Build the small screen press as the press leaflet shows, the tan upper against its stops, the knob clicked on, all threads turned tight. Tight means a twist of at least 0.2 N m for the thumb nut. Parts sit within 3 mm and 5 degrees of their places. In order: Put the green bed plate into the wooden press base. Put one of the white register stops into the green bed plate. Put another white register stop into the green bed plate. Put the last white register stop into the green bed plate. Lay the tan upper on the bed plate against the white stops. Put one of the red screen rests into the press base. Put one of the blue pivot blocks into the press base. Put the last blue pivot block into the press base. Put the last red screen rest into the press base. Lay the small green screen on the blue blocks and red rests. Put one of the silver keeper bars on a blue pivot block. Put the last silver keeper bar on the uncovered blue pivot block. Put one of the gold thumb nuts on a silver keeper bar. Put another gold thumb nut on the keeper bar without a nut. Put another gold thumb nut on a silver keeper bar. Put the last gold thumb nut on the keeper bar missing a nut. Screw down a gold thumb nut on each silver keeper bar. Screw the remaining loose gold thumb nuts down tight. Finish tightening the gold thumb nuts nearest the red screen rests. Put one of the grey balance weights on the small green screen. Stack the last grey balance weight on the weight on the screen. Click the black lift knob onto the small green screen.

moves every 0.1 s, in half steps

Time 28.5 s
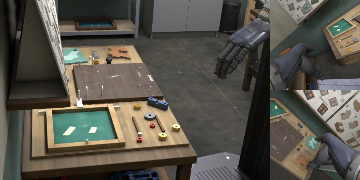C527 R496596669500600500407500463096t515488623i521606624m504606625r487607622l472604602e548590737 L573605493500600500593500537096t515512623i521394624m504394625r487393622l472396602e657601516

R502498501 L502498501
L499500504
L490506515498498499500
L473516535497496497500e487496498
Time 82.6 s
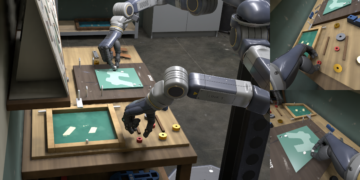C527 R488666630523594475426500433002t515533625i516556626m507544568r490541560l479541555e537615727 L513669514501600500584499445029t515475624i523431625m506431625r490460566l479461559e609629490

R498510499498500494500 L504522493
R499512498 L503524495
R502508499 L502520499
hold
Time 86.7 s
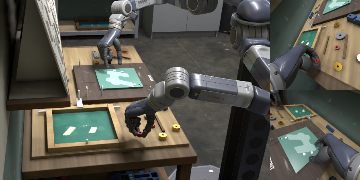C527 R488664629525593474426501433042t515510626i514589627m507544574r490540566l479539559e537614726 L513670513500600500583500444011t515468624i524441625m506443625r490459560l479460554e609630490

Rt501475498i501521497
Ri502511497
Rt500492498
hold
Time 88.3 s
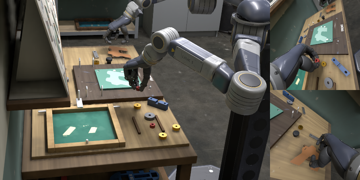C527 R488667689501600495400500490026t516519607i516575607m507544574r490540566l479539559e577601738 L512656567500600500569500428011t515468624i524441625m506443625r490459560l479460554e581620489

R502534556511518501500t500505499i500498499m500500497r500500498l500501498e517518501 L501484562502506499500
R502528535506512500500t500501500i500499500m500500499r500501500l500501500e506516500 L502488541500504500500
R502518520504506501500t500501500i500496500m500500498r500501498l500500499e504510501 L501492525
R502508508t500498501i500500501m500500502r500500501l500500501 L501496512502502501500
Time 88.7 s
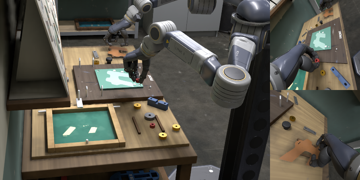C527 R488673696500600499400500498022t516521606i517573607m507544573r490541565l478539559e580604738 L511654576500600500567500426011t515468624i524441625m506443625r490459560l479460554e571617492

Rt500498500
hold
L503500497500500500500t502496499i499504499m500501500
hold
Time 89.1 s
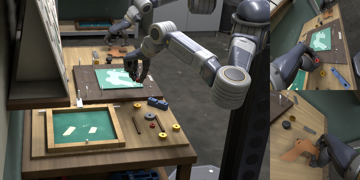C527 R488673696500600500400500498025t516519606i516574608m507544575r491540566l478539559e580605738 L511654576500600501567501426011t516468624i524441626m506443625r490459560l479460554e571618492

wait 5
L501500498
hold
hold
hold
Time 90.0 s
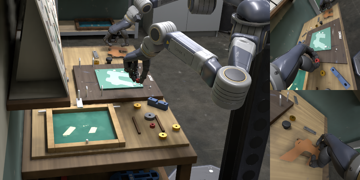C527 R488673696500600500400500497025t516519606i516574608m507544575r491540566l478539559e580605738 L511654576500600501567501426011t516468624i524441626m506444625r490459560l479460554e571618492

R498500492
R494500487
L502498499
R499498496
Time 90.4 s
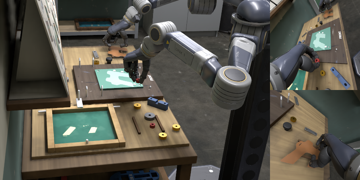C527 R487673694500600500400500497025t516519606i516574608m507544575r491540566l478539559e578605738 L511654576500600501567501426011t516468624i524441626m506444625r490459560l479460554e571618492

hold
hold
hold
R502510499501498502500
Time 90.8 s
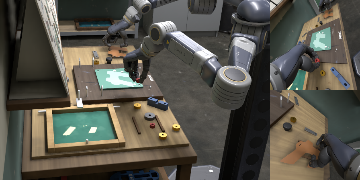C527 R487673694500600500400500497025t516519606i516574608m507544575r491540566l478539559e578605738 L511654576500600501567501426011t516468624i524441626m506444625r490459560l479460554e571618492

R502522499
R502524499 Lt500496499
R502516499
R502508499
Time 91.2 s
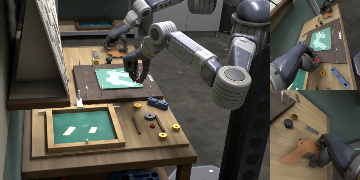C527 R487677694499600500400499496025t516519606i516574608m507544575r491540566l478539559e578609738 L511654576500600500567501426011t515468624i524441626m506444625r490459560l479460554e571618492

R502502499502500499500
hold
hold
Rt501504500i501495500
hold
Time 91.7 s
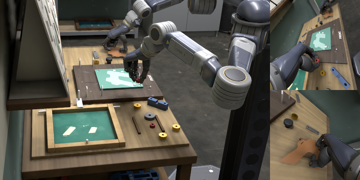C527 R487677694499600501400499496024t516520606i517573607m507544575r491540566l478539559e578609738 L511654576500600501567501426011t515468624i524441626m506444625r490459560l479460554e571618492

hold
Rt500502500i500495500
hold
Rt500503500i500496501
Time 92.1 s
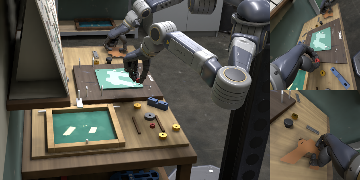C527 R487678694500600501400500496017t517523606i517568607m507544575r491540566l478539559e578609738 L511654576500600501567501426011t515468624i524441626m506444625r490459560l479460554e571618492

Rt500500499i500499500m500500499
Rt500503499i500497499m500500497r500500498l501500498
R501490498r500500497 L504500491
R502470493t500504499i501496499m500500497l501500497 L509500472
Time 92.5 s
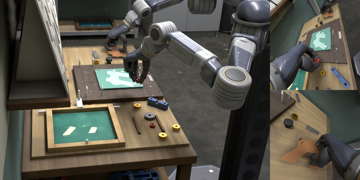C527 R487677694500600501400500497017t517524607i517568608m507544572r491540564l479540558e578609738 L511654575500600500567501426011t515468624i524441626m506444625r490459560l479460554e572618492

R503454468m500500497r500500497e484472503 L512498457
R505450430i501495498m500500497r500500497l500500498e457478502 L513498450498500501500
R503460397m500500497l500500498e424498497 L511498457498500499500
R502478379m500500497r499500497l500500498e392510488 L506500471
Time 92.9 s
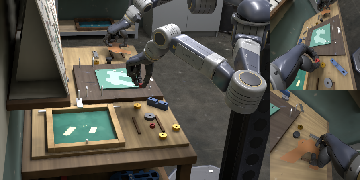C527 R488667680499600501400499496017t517524607i517568608m507544568r491540561l479540555e569605738 L514654566500600500567500426011t515468624i524441626m506444625r490459560l479460554e581619489

R504492370e369518473 L502500485
R505498367m500500497r500501498l500501498e358526456
R505498367e354528436
R505498367e353520411 L504498499
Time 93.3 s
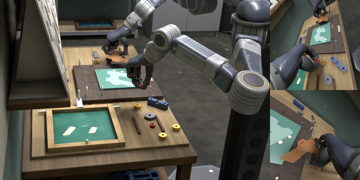C527 R488667652500600501400500496017t517524607i517568608m507544565r490540559l479540553e538610728 L514654564500600499567499426011t515468624i524441626m506444625r490459560l479460554e582619489

R506502369500498500500m500501499r499501499l500501499e367518395
R507504373e388520387
R506508390e414516392
R505514411e440514407
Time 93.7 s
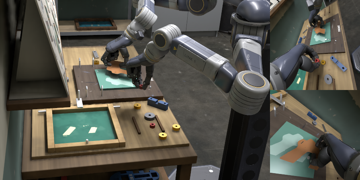C527 R489668625500600501400500496017t517524607i517568608m507545564r490541558l478541552e514614704 L514654563500600499567499426011t515468624i524441626m506444625r490459560l479460554e582619489

R504514436e463514430
R503512460e480510458
R503506480
R502502493
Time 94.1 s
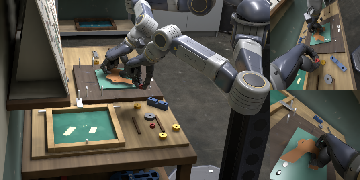C527 R490670614499600501400500496017t517524607i517568608m507545564r490541558l478541552e508616693 L514654563500600499567499426011t515468624i524441626m506444625r490459560l479460554e583619489

hold
R502500501
hold
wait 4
L501500504
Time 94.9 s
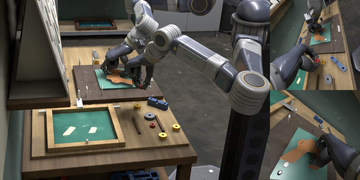C527 R490671614500600501400500496017t517524607i517568608m507545564r490541558l478541552e508616693 L514654563500600499567499426011t515468624i524441626m506444625r490459560l479460554e583619489

hold
hold
hold
R496502499499494498500
R491508496498490499500
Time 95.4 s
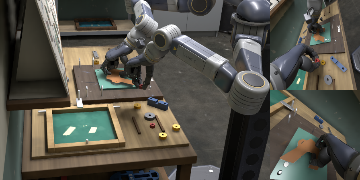C527 R489671614500600501400500494017t517524607i517568608m507545564r490541558l478541552e508616694 L514654564500600499567499426011t515468624i524441626m506444625r490459560l479460554e582619489

R493510496498492501500
R498510499500496500500
hold
hold
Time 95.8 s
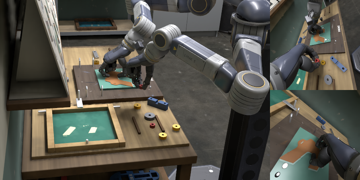C527 R488673613500600500401500490017t517524607i517568608m507545564r490541558l478541552e509617695 L514654564500600499567499426011t515468624i524441626m506444625r490459560l479460554e582619489

R502500501
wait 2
R503500503
R506498505
R506498505
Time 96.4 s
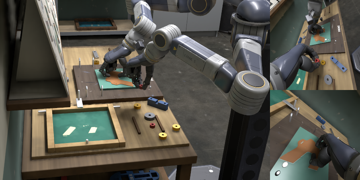C527 R489673614500600500401500490017t517524607i517568608m507545564r490541558l478541552e509617695 L514654564500600499567499426011t515468624i524441626m506444625r490459560l479460554e582619489

R504498505
hold
hold
hold
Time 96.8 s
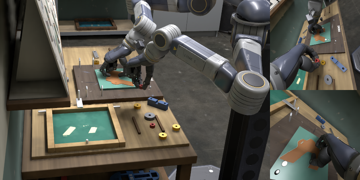C527 R489673614500600500401500490017t517524607i517568608m507545564r490541558l478541552e509617696 L514654564500600499567499426011t515468624i524441626m506444625r490459560l479460554e582619489

Rt499501499i500497499
Rt499500500i500499500
Rt500498500i500502500
Rt500497500i500503500
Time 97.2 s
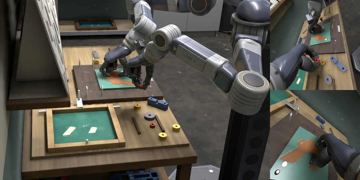C527 R489673614500600500401500490019t517523607i517569608m507545564r490541558l478541552e509617696 L514654564500600499567499426011t515468624i524441626m506444625r490459560l479460554e582619489

Rt500497500i500505500m500500501r500500501l500500501
Rm500499505r500499504
Rm500499507l501497503
Rm500499507l500499503
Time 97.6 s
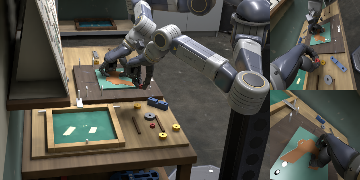C527 R489673614500600500401500490023t517521607i517573608m507544570r490540561l478540554e509617696 L514654564500600499567499426011t515468624i524441626m506444625r490459560l479460554e582619489

Rm500500505r500500502
Rr500500502l500500502
R502488501m500500502
R502470501r500500502l501500502
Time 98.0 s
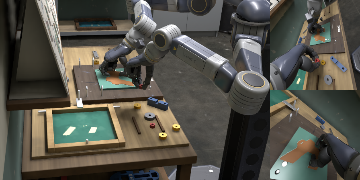C527 R489671614500600500400500490023t517521607i517573608m507543574r490540563l478540557e509617696 L514654564500600499567499426011t515468624i524441626m506444625r490459560l479460554e582619489

R502462501r500500502e496478501
R502466499r500500502l500500502e496480499 L502498501
R502478499e498490499
R502490501r500500501e499494504
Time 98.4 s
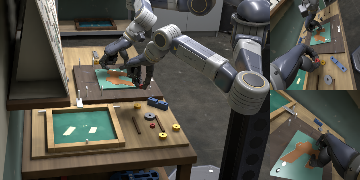C527 R489665614500600500401500490023t517521607i517573608m507543574r490540566l478540559e509613695 L514654564500600499567499426011t515468624i524441626m506444625r490459560l479460554e582619489

hold
Rl501499501
hold
Ri499501502m500500501
Rt501496508i499507510m499501512
Rt502484516i501520517m498510532
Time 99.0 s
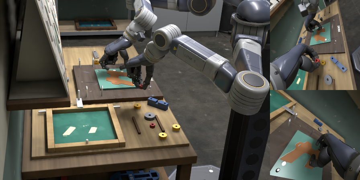C527 R489665614500600500401500490025t517520609i516576612m506543578r490540566l479539560e509613696 L514654564500600499567499426011t515468624i524441626m506444625r490459560l479460554e582620489

Rt500474515i505527513m499538546
Rt498474508i505520505m501559536
Ri506508500m502544517
Rt498493499i504504499m501525501
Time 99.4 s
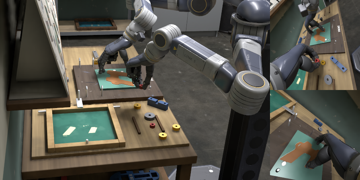C527 R489665614500600500401500490093t516491624i522603625m506596626r490540566l479539560e509613696 L514654564500600499567499426011t515468624i524441626m506444625r490459560l479460554e582620489

Rt499497499i502503499m500511499
hold
hold
hold
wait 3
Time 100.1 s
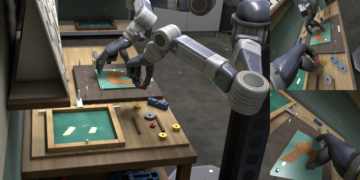C527 R489665614500600500401500490096t516488623i524606624m506606625r490540566l479539560e509613696 L514654564500600499567499426011t515468624i524441626m506444625r490459560l479460554e582620489

hold
R474494495500498500500t499508501i500494501m500496500 L508506521
R442488488t499517501i500484501m500488500 L515514544
R410484483500498500500t500516501i500485501m500487500e490488480 L523524571
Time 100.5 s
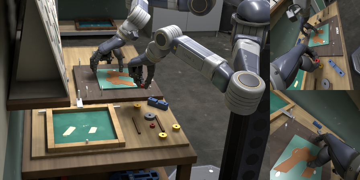C527 R480663612501600500401501489081t515500624i524594625m506598625r490540566l479539560e508612695 L516656570500600499567499426011t515468624i524441626m506444625r490459560l479460554e580620489

R385484477500496500500t500514500i500488500m500487500e486484475 L530532589
R374488474t500514500i500488500m500488500e484490465 L531532591
R374494474499496502500t500514500i500488500m500488500e482498451 L530530583502500501500
R378504475499496502500t500513500i500488500m500488500e482506445 L526524569
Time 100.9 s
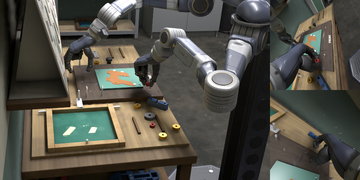C527 R452661606501600500401501486049t515517624i524579625m506583625r490540566l479539560e505610687 L522663589500600500567500426011t515468624i524441626m506444625r490459560l479460554e566623495

R387514477499496502500i500490500m500488500e485512442 L521518557t500495499
R407520479t500502500i500495500m500490500e487512441 L515512537t500496499
R427520486t500501500i500497500m500495500 L511508522
R452514491499498502500t500499500m501500500 L505504511
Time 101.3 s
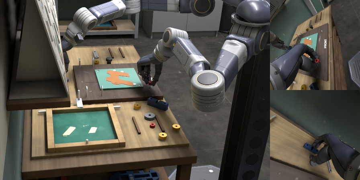C527 R433666602501600500401501484035t515522624i523571625m506572625r490540566l479539560e502612674 L524666596500600500567500426011t515468624i524442626m506443625r490459560l479460554e559625500

R471508494t500505499i500496499m500499499r500500498l500501498
R489504497t500501500i500499500m500499500r501500500l500501500 L502498501
R498500501501500502500t500504500i500498500m500497500r500500499l500500499
Rt500499500i500501500m500501500r500500501l500500501
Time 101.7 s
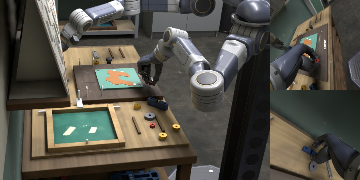C527 R430666601500600500401500484030t515525624i524569625m506570625r490540565l479539559e502613671 L524666597500600500567500426011t515468624i524442626m506443625r490459560l479460554e558626501

Rt500499500i500501500m500499500
hold
hold
R502510499 L500510500501500498500
R502520499 L498518499
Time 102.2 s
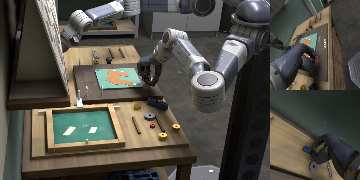C527 R430668601500600500401500484032t515523624i524570625m506570625r490540566l478539560e502613671 L524667597501600501567500426011t515468624i524442626m506443625r490459560l479460554e559626501

R502526501 L498520499501500498500
R502524501 L500516500
R504520501 L502510501t502495499
R504514501
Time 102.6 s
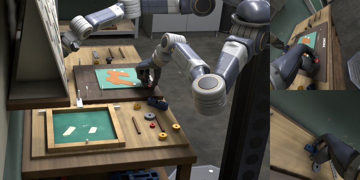C527 R430673601500600500401500484032t515523624i524570625m506570625r490540566l478539560e502616671 L524670596502600502567500426011t515469624i524442625m506444625r490459560l479460554e560628500

R502508501
Lt502494499
Lr499499499l500500499
Lt502493498m500501499
Rt500503500i500497500m500497500 Lt501495499r500499499
Rt500504500i500496500m500496500 Lt500498500i500501500m500501500r501500500
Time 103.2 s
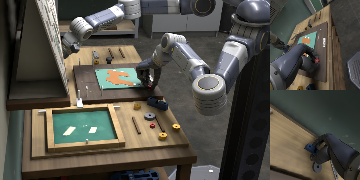C527 R430674601500600500401500484030t515524624i524570625m506569625r490540566l478539560e502617671 L524670596502600502567500426010t515468624i524442625m506444625r490458559l478460553e560628500

Ri500496500m500496500 Lt500501500i500499500m500499500r501501501l500500501
Rt500503500i500496500m500496500 Lt500502500i500498500m500497500r500501501
Rt500503500i500496500m500496500 Lt500504500i500496500m500496500
Ri500496500m500496500 Lt500505500i500495500m500495500
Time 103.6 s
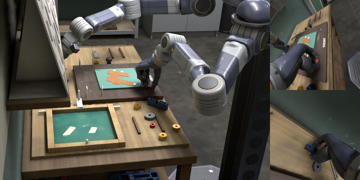C527 R430674601500600500401500484021t515528624i524564625m506564625r490540566l478539560e502617671 L524670597502600502567500426014t515470624i524440625m506441625r490459560l478460554e560628500

Rt500503500i500495500m500496500 L502500499t500511500i500488500m500489501r500500502l501501502
Rt500503500i500495500m500496500 Lt500512500i500487500r500502503l501502503
Rt500503500i500495500m500495500 Lt500511500i500488499m500492500r500502503
Ri500499499m500499499 Lt500502500i500496500m500494500r500501503l500500502
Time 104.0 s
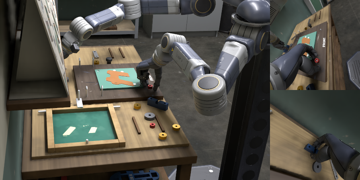C527 R430674601500600500401500484015t515530624i524560626m506560626r490540566l478539560e502617671 L524670596502600502567500426036t515481624i524427625m507433625r490461562l479461557e560628500

Rt501507498i499498498m500498498r500500498l501500498 Lt500496500i500502500l500500502
Rt501512497i499496498m500497498r500500497 Lm500495501
Rt501511497r500500497l501500497 Lt500496500i500503500r500499501l500500502
Ri499494499m500495498r500500497 Lm499495502r500499501
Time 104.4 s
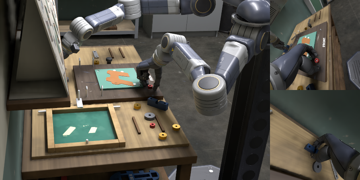C527 R430674601500600500401500484014t515532624i524561625m507561625r490540563l479539557e502617671 L524670596502600502567500426033t515478624i524429625m507431624r490460565l479461559e560628500

R501496502r500500497l501500498 Lm499495502r500499501
R502478501r500500497l500500498 Lm499495502
R506456505500496500500r500500497l500500498e498478509 Lm500495502
R513430515500480500500e502466535
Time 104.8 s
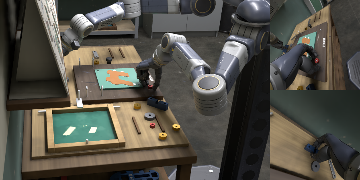C527 R431669602500600500402500482014t515531624i523560626m507560625r490540560l479540555e502615672 L524670596502600502567500426032t515477624i524429625m506430625r491460566l479461560e560628500

R523414531500464500500t501510497m499495498r500501497l500501498e507468558 L500498500
R537426550500444500500e518486584 L499482498498494501500
R549452561500426500500e529508594 L500464494498484501500
R552474566498418501500r500501499l500501498e535526586 L506464484500462500500m500499500
